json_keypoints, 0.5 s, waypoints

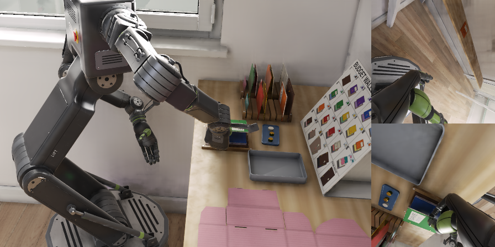R 334 -334 842, 60 78 -20, -18 -11 -98, 0, tips 15 41 124, 16 54 125, 6 45 63, -10 43 56, -22 42 51. L 175 -24 607, -40 -91 -8, -52 16 84, 96, tips 15 12 123, 21 -106 124, 4 -106 125, -13 -107 122, -28 -104 102. Base. Camera -337 -1427 1616, 37 78 -51, 91 -41 3
{"right": {"points": [262.6, -426.9, 865.3, 336.1, -332.5, 851.4, 332.6, -334.8, 831.8], "thumb": [15.0, 41.0, 124.0], "index": [16.3, 53.9, 125.4], "middle": [6.4, 44.7, 63.2], "ring": [-9.8, 42.6, 55.8], "little": [-22.0, 41.8, 50.6]}, "left": {"points": [222.3, 86.2, 616.8, 144.4, -14.5, 656.0, 205.0, -32.5, 558.8], "thumb": [15.0, 12.0, 123.1], "index": [21.1, -105.7, 124.2], "middle": [4.0, -106.2, 125.3], "ring": [-12.6, -106.9, 121.5], "little": [-28.2, -104.4, 102.2]}, "base": [0.0, 0.0, 0.000]}

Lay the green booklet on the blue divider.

{"right": {"points": [262.6, -426.9, 845.4, 336.2, -332.5, 831.8, 332.5, -334.8, 811.4], "thumb": [17.6, 53.2, 119.4], "index": [18.3, 42.0, 120.6], "ring": [-9.9, 42.7, 55.7], "little": [-21.4, 41.0, 51.2]}, "left": {"points": [223.0, 86.0, 616.6, 144.4, -14.3, 655.7, 205.4, -32.8, 558.8]}, "base": [0.6, 0.4, 0.000]}
